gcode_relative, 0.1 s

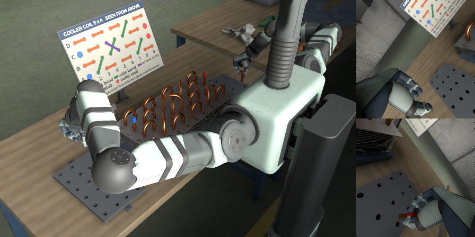R 445 -484 953, -11 -1 -99, 99 3 -11, 9, tips 11 15 105, 17 35 97, 4 38 98, -8 28 56. L 468 378 1115, -1 1 -100, -100 1 1, 18, tips 13 -4 104, 16 -35 98, 4 -35 94, -8 -27 57. Base. Camera -284 782 1838, 51 -59 -63, -75 -66 0

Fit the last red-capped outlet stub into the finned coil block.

T1 G91 G1 X0.3 Y18.7 Z13.0 A0.3 B0.0 C2.4 S0.0
T2 G91 G1 X0.0 Y0.0 Z0.0 A0.0 B0.0 C0.0 S17.7
